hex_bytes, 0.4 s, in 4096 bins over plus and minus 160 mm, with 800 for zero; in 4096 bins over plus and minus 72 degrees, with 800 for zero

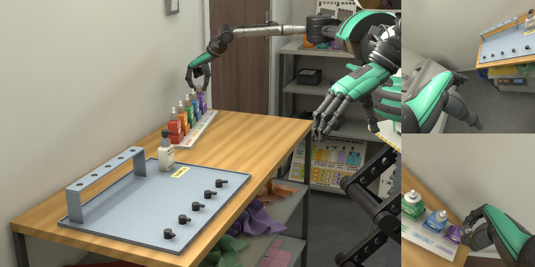R -23 522 1928, 1 100 0, -96 1 27, 22, tips 14 27 125, 24 63 126, 6 65 125, -10 43 56, -22 42 51. L 272 362 981, 0 100 0, 99 0 16, 96, tips 15 12 123, 21 -106 124, 4 -106 125, -13 -107 122, -28 -104 102. Base. Camera 636, -1 34 94, 100 3 0

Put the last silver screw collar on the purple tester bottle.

8028038017FE807C93ED980F8027FE800800800800800800800800800800800800800800800800800800000800800800800800800800800800800800800800800800800800800
